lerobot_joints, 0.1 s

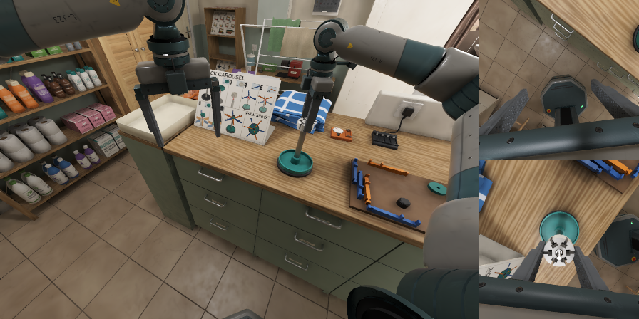R joints 108 59 -94 96 -80 101 -30, 595 -415 208, 0 0 -100, -93 38 0, 57. L joints 113 14 -85 97 -67 97 -95, 522 -17 285, 0 0 -100, 0 -100 0, 128. Torso joints 688. Base. Camera 135 -27 540, 71 -22 -67, -30 -96 0
{"right_j1.pos": 108.3, "right_j2.pos": 58.7, "right_j3.pos": -93.8, "right_j4.pos": 95.6, "right_j5.pos": -79.7, "right_j6.pos": 100.6, "right_j7.pos": -30.1, "right_grip.pos": 44, "left_j1.pos": 113.0, "left_j2.pos": 14.3, "left_j3.pos": -85.4, "left_j4.pos": 97.0, "left_j5.pos": -66.6, "left_j6.pos": 97.1, "left_j7.pos": -94.9, "left_grip.pos": 100, "t1.pos": 688.4, "forward.pos": 0.0, "left.pos": 0.0, "turn_left.pos": 0.0}

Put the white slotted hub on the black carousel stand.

{"right_j1.pos": 108.2, "right_j2.pos": 58.6, "right_j3.pos": -93.8, "right_j4.pos": 95.5, "right_j5.pos": -79.7, "right_j6.pos": 100.5, "right_j7.pos": -30.2, "right_grip.pos": 54, "left_j1.pos": 113.0, "left_j2.pos": 14.3, "left_j3.pos": -85.4, "left_j4.pos": 97.0, "left_j5.pos": -66.6, "left_j6.pos": 97.1, "left_j7.pos": -94.9, "left_grip.pos": 100, "t1.pos": 688.2, "forward.pos": 0.0, "left.pos": 0.0, "turn_left.pos": 0.0}
